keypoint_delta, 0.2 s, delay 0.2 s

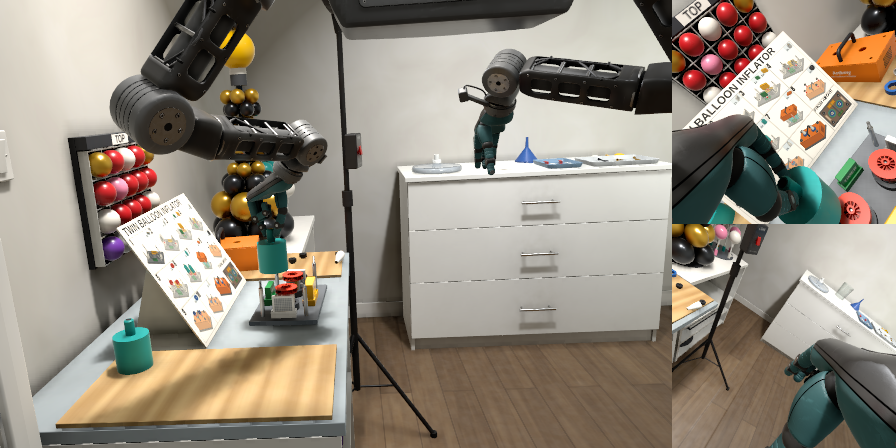R 327 151 1187, 0 100 0, 7 0 100, 96, tips 15 -12 123, 21 106 124, 4 106 125, -13 107 122. L -162 266 1153, -2 100 -2, 92 1 -39, 4, tips 15 -33 124, 16 -60 125, 7 -45 63, -10 -43 55. Base. Camera 476, -1 22 98, 100 6 0

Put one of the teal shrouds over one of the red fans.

R500500500500500500500500500 L521532528495500501506501503t502484495i503517494m500500500r500500500 B500500500
